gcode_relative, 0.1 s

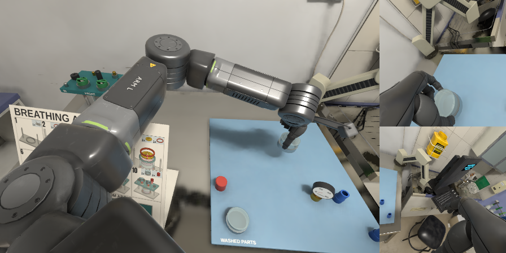R 366 -388 483, 0 0 -100, 100 0 0, 96, tips 15 -12 123, 21 106 124, 4 106 125, -13 107 122, -28 104 102. L 546 59 112, 1 0 -100, -100 3 -1, 35, tips 15 -13 124, 15 -80 125, 6 -45 63, -10 -43 56, -22 -41 51. Base. Head 41 45. Camera 54 51 548, 53 47 -71, 66 -75 0

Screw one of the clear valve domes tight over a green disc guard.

T2 G91 G1 X-6.7 Y22.4 Z4.1 A0.1 B0.0 C3.5 S19.7
